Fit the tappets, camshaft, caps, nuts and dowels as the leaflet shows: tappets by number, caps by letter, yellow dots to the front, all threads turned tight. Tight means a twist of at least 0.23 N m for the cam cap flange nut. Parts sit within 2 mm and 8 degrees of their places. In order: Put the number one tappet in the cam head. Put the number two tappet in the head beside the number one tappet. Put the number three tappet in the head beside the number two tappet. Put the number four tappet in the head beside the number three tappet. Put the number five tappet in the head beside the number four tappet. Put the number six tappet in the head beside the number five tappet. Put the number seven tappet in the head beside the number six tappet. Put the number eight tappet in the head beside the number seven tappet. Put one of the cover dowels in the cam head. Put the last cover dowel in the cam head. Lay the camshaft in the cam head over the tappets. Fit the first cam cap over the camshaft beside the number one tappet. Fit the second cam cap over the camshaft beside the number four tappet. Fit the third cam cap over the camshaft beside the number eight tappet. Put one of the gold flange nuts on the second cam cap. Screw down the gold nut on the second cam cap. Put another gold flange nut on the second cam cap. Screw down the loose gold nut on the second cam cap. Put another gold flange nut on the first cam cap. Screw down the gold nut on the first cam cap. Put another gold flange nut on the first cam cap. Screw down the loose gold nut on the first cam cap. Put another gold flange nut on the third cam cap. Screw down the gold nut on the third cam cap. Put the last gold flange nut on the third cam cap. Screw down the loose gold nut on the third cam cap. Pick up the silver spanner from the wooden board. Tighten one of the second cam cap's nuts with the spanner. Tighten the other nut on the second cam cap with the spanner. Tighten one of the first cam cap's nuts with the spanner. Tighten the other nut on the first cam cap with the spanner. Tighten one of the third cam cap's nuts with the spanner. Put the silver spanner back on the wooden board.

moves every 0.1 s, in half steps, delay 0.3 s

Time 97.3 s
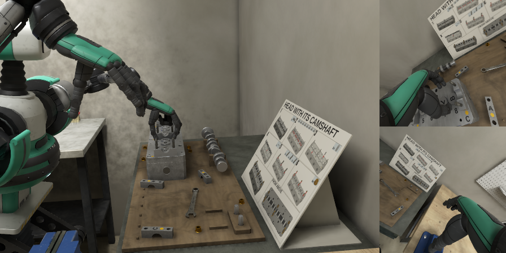C514 R463531403500600500600500507096t515488623i521606624m504606625r487607622l472604602e402540352 L476581536500600499403500476040t515481624i524426625m507425625r490459566l479461560e405540602

L537486443502508499500t500496500i500504500m500504500l501500500
L551506425502510499500t500497500i500504500m500504500l500500501
L561524409500512497500t500496500i500504500m500504500e589478441
L565534401499514498500i500501500m500501500r500499499e588484434
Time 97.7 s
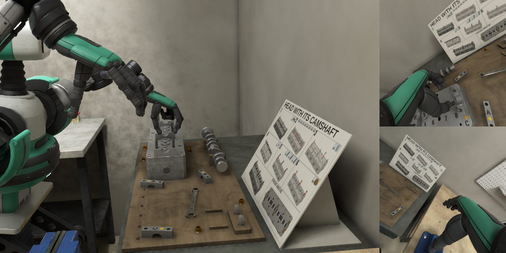C514 R463531404500600500600500507096t515488623i521606624m504606625r487607622l472604602e402540352 L480576530500600500402500479033t515477624i524429625m507428625r490460566l479461559e412536598

L568538399499514498500t501492498i499504499m500504499r500499498l500500498e588494427
L568538399499514496500t500501500i499500500m499500500r500499500l501500500e583500421
L568538399499514496500t500497500i500502500m500502500r500500499l501500499e575508417
L567540397499514496500t499503501i501499501m500500501r500500501l500500501e568510412
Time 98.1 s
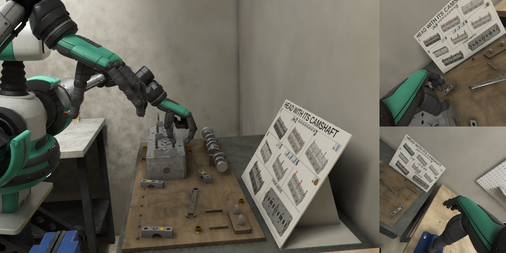C514 R463531403500600500600500507096t515488623i521606624m504606625r487607622l472604602e402540352 L493582510500600500401500488025t515472624i524433625m507432625r490460565l478461559e430533585

L567538397499514496500t500497500i500501500m500502500l500499500
L568540399499514496500t500502500i500499500m500500501l500500501
L570540400499512496500
L570538400498512494500m500499500e538528402
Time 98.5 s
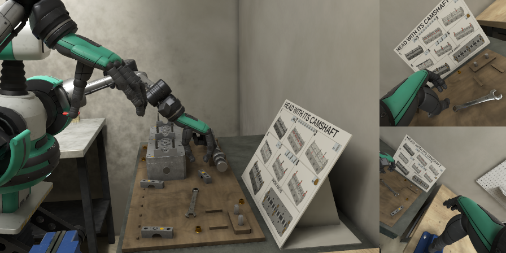C514 R463531403500600500600500507096t515488623i521606624m504606625r487607622l472604602e401540352 L506590489502600500400502498023t515471624i524433625m506433625r490460566l479461559e444534566

L561534409498512494500e529526407
L551528422499512496500e521528416
L538520445i500501500e511522439
L526512465498504497500e505514461
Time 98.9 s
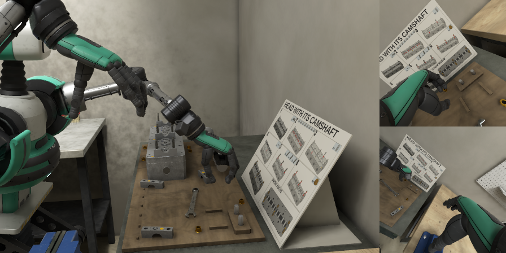C514 R463531403500600500600500507096t515488623i521606624m504606625r487607622l472604602e402540352 L520598469504600500400504507025t515473624i524433625m506433625r490460566l479461560e452540546

L513506485
L505502496499502498500
hold
hold
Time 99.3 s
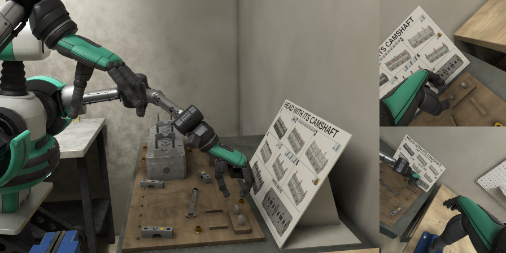C514 R463531403500600500600500507096t515488623i521606624m504606625r487607622l472604602e402540352 L525601460505600499401505511025t515473624i524434625m506433625r490460566l479461560e454543536

hold
L501512502
L502526503
L502538503
L501538502
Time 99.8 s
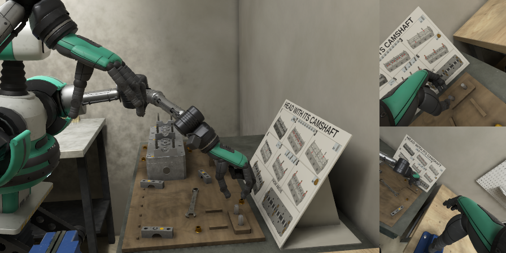C514 R463531403500600500600500507096t515488623i521606624m504606625r487607622l472604602e402540352 L526601461505600499401505511025t515473624i524434625m506433625r490460566l479461560e454544537

L500530500
L500516500
L500508500
hold
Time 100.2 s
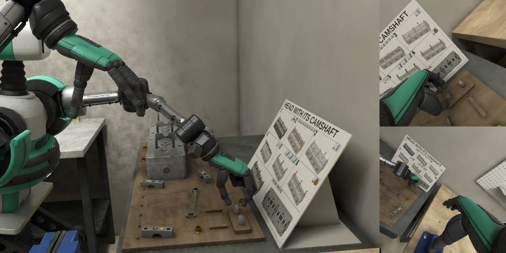C514 R463531403500600500600500507096t515488623i521606624m504606625r487607622l472604602e402540352 L526609461505600499401505511025t515473624i524434625m506433625r490460566l479461560e454548536

hold
hold
Lt500497500i500504500m500505500
hold
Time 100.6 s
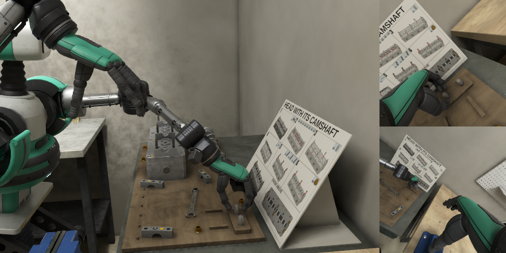C514 R463531403500600500600500507096t515488623i521606624m504606625r487607622l472604602e402540352 L526610461505600499401505511025t515473624i524434625m506433625r490460566l479461560e454548536

Lt500497500i500505500m500505500
Lt500497500i500505500m500505500
Li500505500m500505500
Lt500497500i500505500m500505500
Lt500497500i500505500m500505500
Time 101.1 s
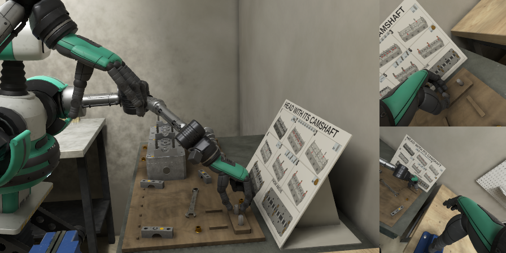C514 R463531403500600500600500507096t515488623i521606624m504606625r487607622l472604602e402540352 L526610461505600499401505511016t515470624i524438625m506438625r490460566l479461560e454548536

Lt500497500i500505500m500505500
Lt500497501i500505500m500505500
Lt500498499i500501499m500501499
Lt500493498i499502499m500502498r500500498l500500498
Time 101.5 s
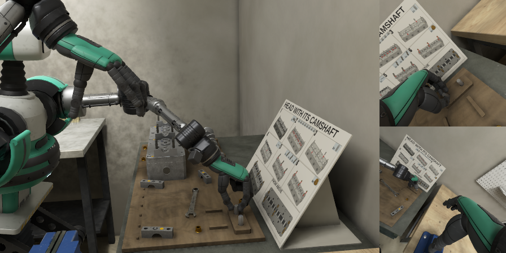C514 R463531403500600500600500507096t515488623i521606624m504606625r487607622l472604602e402540352 L526610461505600499401505511007t515467624i524445626m506445626r490460566l479461560e454548536

Lt501489496i499503498m499504497r500500497l501500497
L498490501r500500497
L496476505t501490497i499506498m500506498r500500497l501499497
L491460517t500494499i499504499m500505499r500500497e497472522
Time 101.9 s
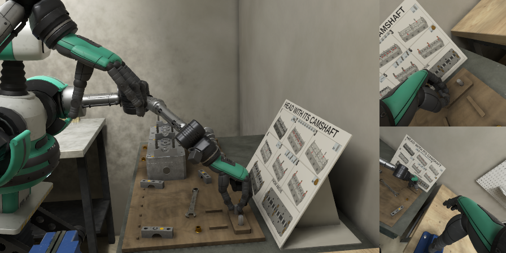C514 R463531403500600500600500507096t515488623i521606624m504606625r487607622l472604602e402540352 L526610461505600499401505511005t515466624i524446625m506446625r490460565l479461559e454548536

L481452538m500505498r500500497l500500498
L469446562t500493498r500500497l500500498
L458448586t500491497l500500498
L449450603t500490496i499504498m500505497r500499497l500499498e463464609
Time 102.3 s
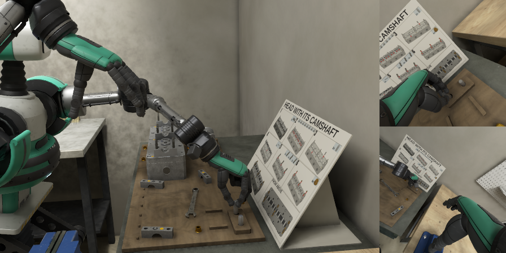C514 R463531403500600500600500507096t515488623i521606624m504606625r487607622l472604602e402540352 L525605463505600499401505511003t516465624i524447625m506446626r490460561l479460555e454544541

L443452613i499505498l500499498
L443454615t500490497
L442456614501500502500r499499499l500499499
L443456615l500499499e423484600
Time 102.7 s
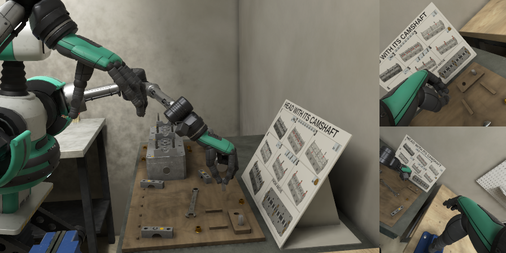C514 R463531403500600500600500507096t515488623i521606624m504606625r487607622l472604602e402540352 L516595481506600498401506511003t516464624i524447625m506446625r490459558l479460553e447537563

L442454614
L443454615r500498499
L443456615
L443458615
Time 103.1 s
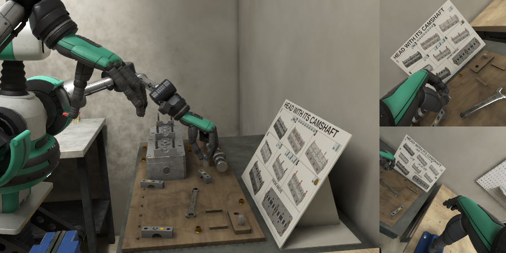C514 R463531403500600500600500507096t515488623i521606624m504606625r487607622l472604602e402540352 L505586504506600499401506511003t516464624i524447625m506446625r490458556l478458551e432535584

L441464617
L440470618
L439478621
L439482621
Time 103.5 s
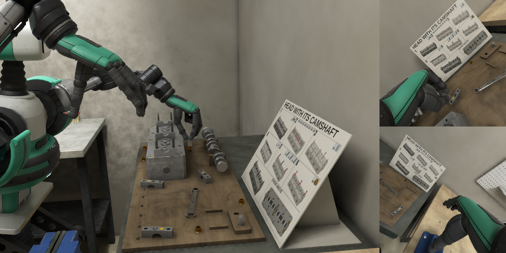C514 R463531403500600500600500507096t515488623i521606624m504606625r487607622l472604602e402540352 L494577527506600499401506511003t516464624i524447625m506446625r490457556l478458551e411539599

L440484622
L439486621
L439488621
Re499500498 L441498619e410548492
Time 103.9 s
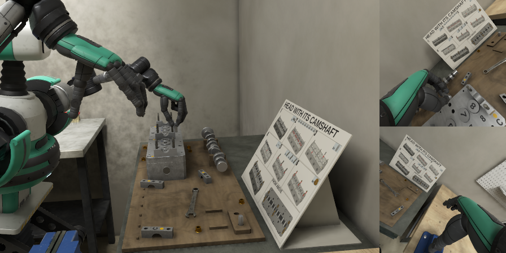C514 R463531403500600500600500507096t515488623i521606624m504606625r487607622l472604602e402540352 L482573551506600499401506511003t516464624i524447625m506446625r490457556l478458551e387547607

L444512617e421548486
L446530610e421548480
L449550603t499492498i498503499e426538476
L455558588t499494498i499503499m499504498e440534475
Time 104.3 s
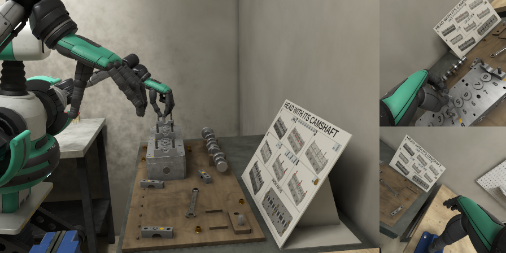C514 R463531403500600500600500507096t515488623i521606624m504606625r487607622l472604602e401540352 L470571575506600499401506511003t516464624i524447625m506446625r490457556l478458551e367557605

L466556570t499493498i499503499
L476544547t499491497i499504498m500505498
L487532525
L496516511t500491497i499504499
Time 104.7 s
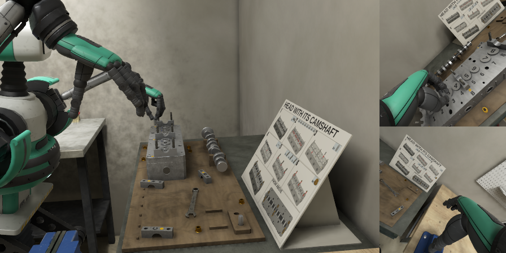C514 R463530404500600500600500507096t515488623i521606624m504606625r487607622l472604602e402540352 L461581595506600499401506511003t516465624i524447625m506446625r490457556l478458551e354564601

L500506503
hold
hold
hold
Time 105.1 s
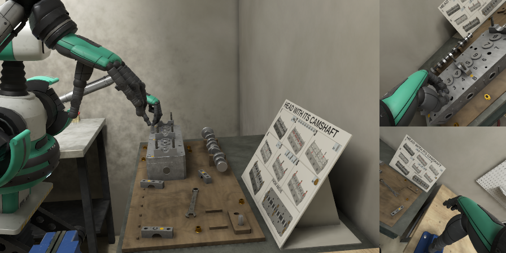C514 R463531403500600500600500507096t515488623i521606624m504606625r487607622l472604602e402540352 L458587601506600499401506510003t516464624i524447625m507446626r490457556l478458551e352565600

hold
L500504500t500493498
L500508497
L500508497
L500506497i499503499
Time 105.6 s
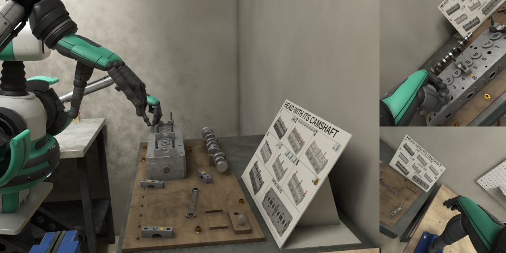C514 R463531403500600500600500507096t515488623i521606624m504606625r487607622l472604602e402540352 L458587600506600499401506510003t516464624i524447626m507446626r490457556l478458551e352564600

L500504500
hold
L500502503
hold
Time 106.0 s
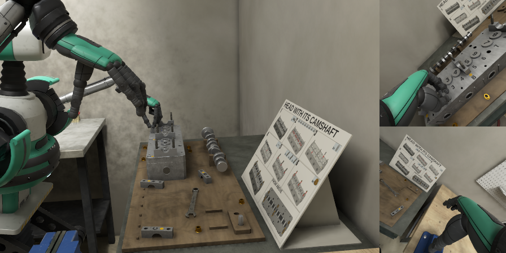C514 R463531403500600500600500507096t515488623i521606624m504606625r487607622l472604602e402540352 L458589600506600500401506510003t516465624i524447626m507446626r490457556l478458551e351565599

L498502501
L497502500t500491497i499504498
L499504498t500490497m499506497
Lt500489497i499505498m499507497
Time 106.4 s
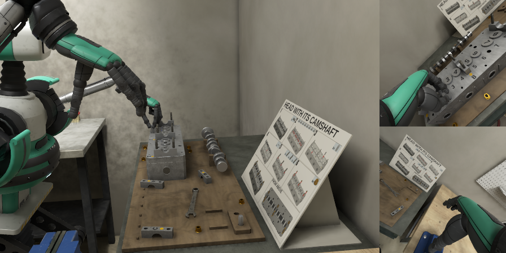C514 R463531403500600500600500507096t515488623i521606624m504606625r487607622l472604602e402540352 L458589600506600499401506510003t516465624i524447626m507446626r490457556l478458551e351565599

L502506499
hold
L500506500
hold
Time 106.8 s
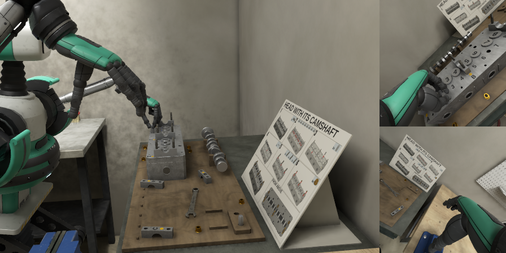C514 R463531403500600500600500507096t515488623i521606624m504606625r487607622l472604602e402540352 L458589600506600500401506510002t515464624i524448625m506447625r490457556l478458551e351565599

hold
L500502500
L500498500
L500494500
L500490500
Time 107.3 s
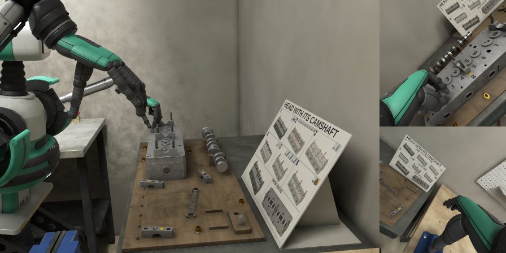C514 R463531403500600500600500507096t515488623i521606624m504606625r487607622l472604602e402540352 L458589600506600500401506510002t515464624i524448625m506447625r490457556l478458551e351565599

L500490500
L500492500
hold
hold
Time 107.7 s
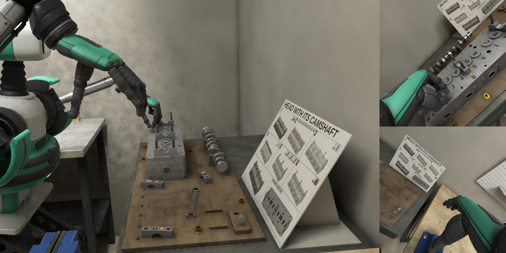C514 R463531403500600500600500507096t515488623i521606624m504606625r487607622l472604602e402540352 L458588600506600499401506510002t516464624i524448625m506446626r490457556l478458551e351564599

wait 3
L500502500
L500506500
L502508499
L502506499
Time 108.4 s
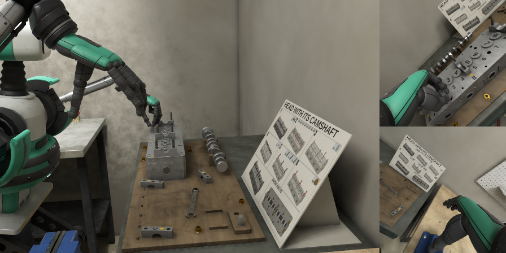C514 R463531403500600500600500507096t515488623i521606624m504606625r487607622l472604602e402540352 L458587600506600499401506510002t516464624i524448625m506446626r490457556l478458551e352564600

L501502502
L498500504
L497500502
L494500499
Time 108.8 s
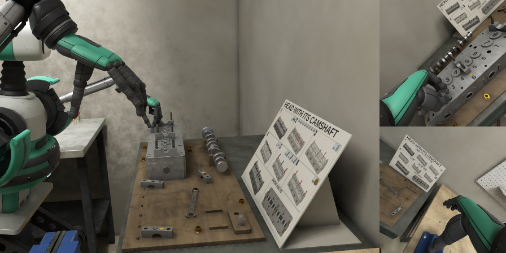C514 R463531403500600500600500507096t515488623i521606624m504606625r487607622l472604602e402540352 L458589600506600499401506510002t516464624i524448625m506446626r490457556l478458551e351564599

L498500497
L501500494
L505500496
L506500501
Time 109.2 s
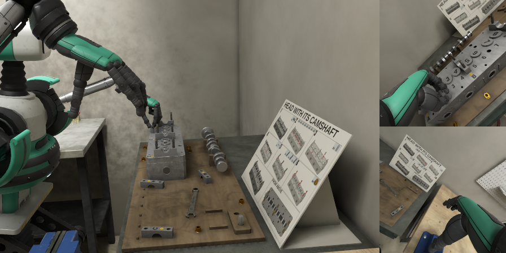C514 R463531403500600500600500507096t515488623i521606624m504606625r487607622l472604602e402540352 L458589600506600499401506510002t516464624i524448625m506446626r490457556l478458551e351564599

L504502505
L499502506
L494502502t499493497i499502499m500505497
Lt500492497i499503499m500506497
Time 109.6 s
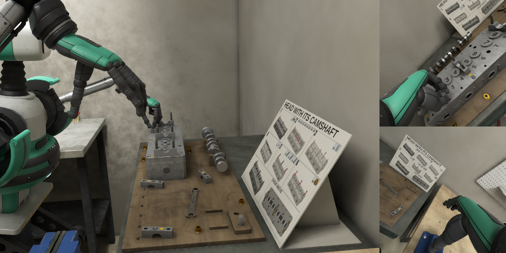C514 R463531403500600500600500507096t515488623i521606624m504606625r487607622l472604602e402540352 L459589600506600500401506510002t516464624i524448625m506446626r490457556l478458551e351564600

L499502498m500505497
L502502499t499492498i499503499m500505498
L500502497
L500502497
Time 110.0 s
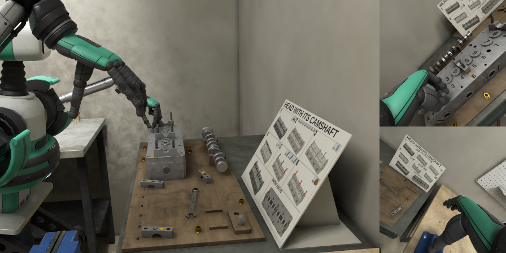C514 R463531403500600500600500507096t515488623i521606624m504606625r487607622l472604602e402540352 L458589601506600499401506510003t516464624i524447625m506446625r490457556l478458551e351564599

L500502500
Lt500491497
Lm499506497
hold
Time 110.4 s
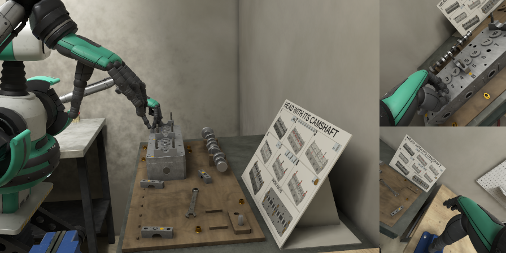C514 R463531403500600500600500507096t515488623i521606624m504606625r487607622l472604602e402540352 L458590600506600500401506510003t515464624i524447625m506446626r490457556l478458551e351564599

Li498504499
L499504498
L499508498
L500512500m500506497
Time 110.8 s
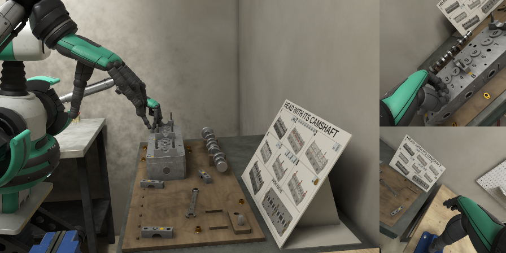C514 R463531403500600500600500507096t515488623i521606624m504606625r487607622l472604602e402540352 L458590600506600499401506510002t516464624i524447625m506446626r490457556l478458551e351564599

L500514500t499493498e498510497
L500514500
L500510500i500503499m500505498
hold
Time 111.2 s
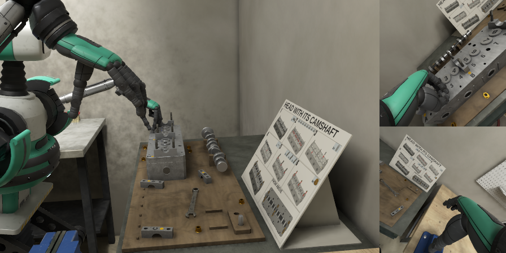C514 R463531403500600500600500507096t515488623i521606624m504606625r487607622l472604602e401540352 L458592600506600500401506510003t515464624i523447626m506446625r490457556l478458551e350565599

hold
hold
Lt500496499i499501499m500503499
Lt500499500i499500500m500501500
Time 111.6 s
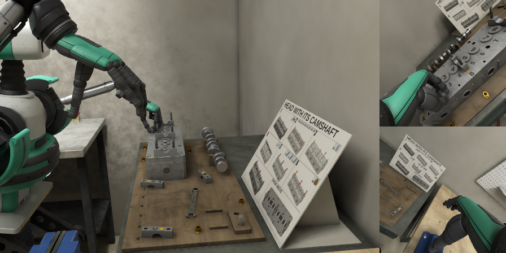C514 R463531403500600500600500507096t515488623i521606624m504606625r487607622l472604602e401540352 L458594600506600499401506511003t515465624i524447626m506446626r490457556l478458551e350565599

L499496498t500501500i500499500m500499500
L500494497t500502500i500499500m500498500
L502484496t500502500i500498500m500497500
L504470489t500503500i500497500m500497500
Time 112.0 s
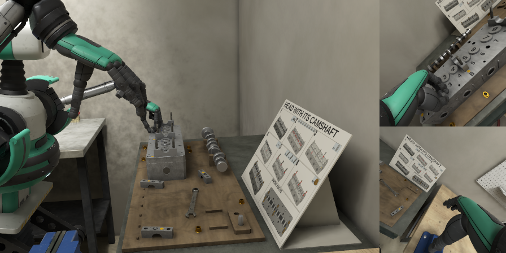C514 R463531403500600500600500507096t515488623i521606624m504606625r487607622l472604602e401540352 L458594600506600500401506510004t515465624i524446626m506446626r490457556l478458551e350565599

L512454473t500508500i500489500m500490499r500502504l500501503
L521444456501502502500i500489500m500490499r500501503
L531438433t500503500r500502506l501502506
L539438414500502500500r500501504l500501503e560474525
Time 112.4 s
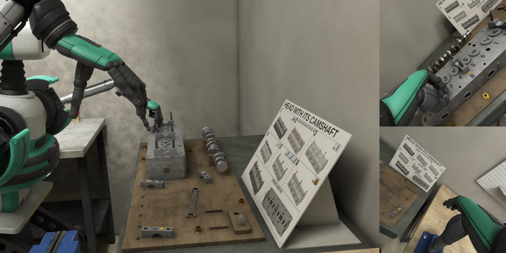C514 R463531403500600500600500507096t515488623i521606624m504606625r487607622l472604602e401540352 L459589599506600499401506510011t515469624i524443626m506442626r490457556l478458551e352564600

L547448400500504500500r500500504l500500503e568472526
L550462395500504500500r500500502l500500502e578466523
L551478390500504500500r500500502
L551490387500504500500r500500502
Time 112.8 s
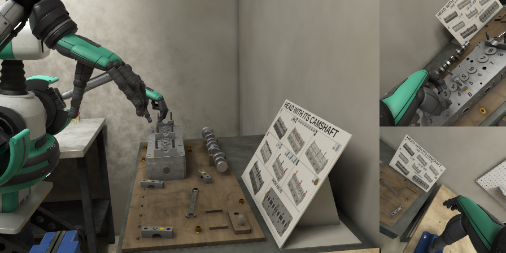C514 R463531403500600500600500507096t515488623i521606624m504606625r487607622l472604602e402540352 L465577584505600500401505512025t515473624i524433626m506433625r490459562l478460556e363559604

L553496385499504498500r500500502l501500501
L556498386499504498500r500501501
L554500384499504498500r500501501
L554502384499504498500l500501501e607450475
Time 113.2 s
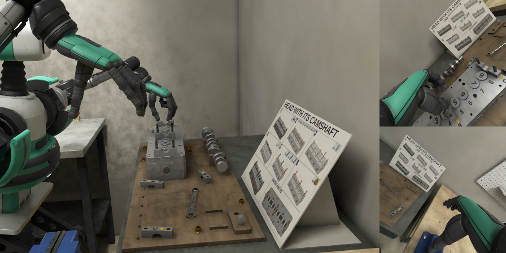C514 R463531403500600500600500507096t515488623i521606624m504606625r487607622l472604602e402540352 L475573562505600500401505515025t515473624i524433626m506433625r490459565l478460558e382549607

L553506385e608454467
L553510388500504497500e605462459
L550522388e604468447
L551528390499504498500
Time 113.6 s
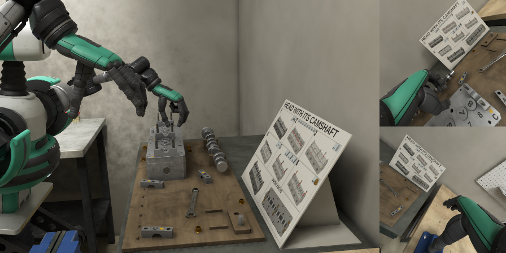C514 R463531403500600500600500507096t515488623i521606624m504606625r487607622l472604602e402540352 L486574538505600499402505518025t515473624i524433626m506433625r490460566l479461559e404540602

L552534391
L552534391499504498500
L552536391499504498500
L552538391499504498500e580500410
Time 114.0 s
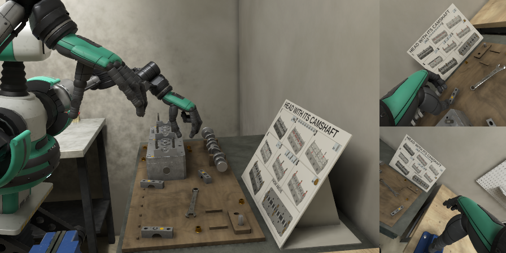C514 R463531403500600500600500507096t515488623i521606624m504606625r487607622l472604602e402540352 L496579515505600499402505520025t515473624i524433626m506433625r490460566l478461560e425535590

L552538391499504498500e572500404
L552536391
L551538392500504500500
L552536391
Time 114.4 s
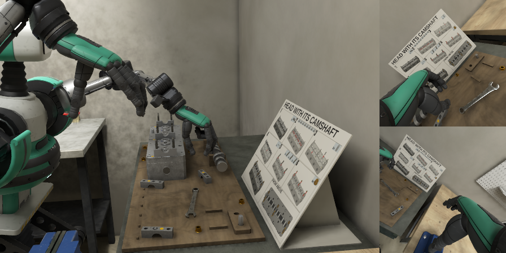C514 R463530403500600500600500507096t515488623i521606624m504606625r487607622l472604602e402540352 L507586492504600499403505523025t515473624i524433626m506433625r490460566l478461560e441534572

L553536393500504497500e540526388
L552536394e529526384
L548534405500504497500e518530392
L542528417e508530403
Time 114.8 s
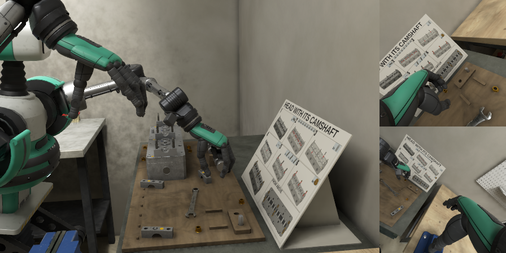C514 R463531403500600500600500507096t515488623i521606624m504606625r487607622l472604602e402540352 L516594469503600499403504525025t515473624i524433626m506433625r490460566l478461560e452539549

L531520443e502532430
L521512466e500532457
L513504487499500498500e499526483
Le500520497
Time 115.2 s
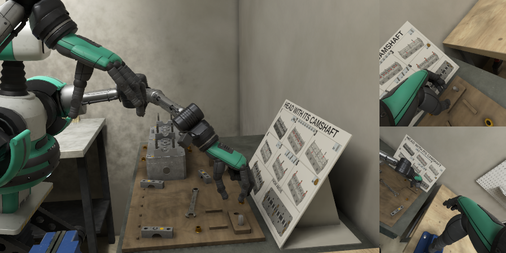C514 R463531403500600500600500507096t515488623i521606624m504606625r487607622l472604602e402540352 L525600450504600499404504528025t515473624i524433626m506433625r490460566l478461560e454545528

hold
Le501512504
hold
hold
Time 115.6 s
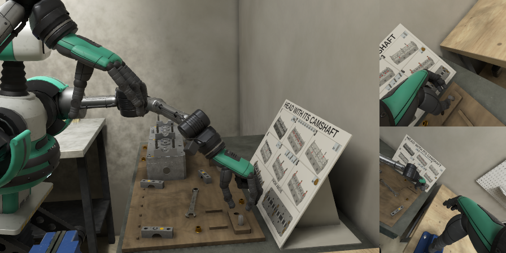C514 R463531403500600500600500507096t515488623i521606624m504606625r487607622l472604602e402540352 L527601447504600498404505528025t515473624i524433626m506433625r490460566l478461560e454549526

hold
hold
L500512500
L500526500
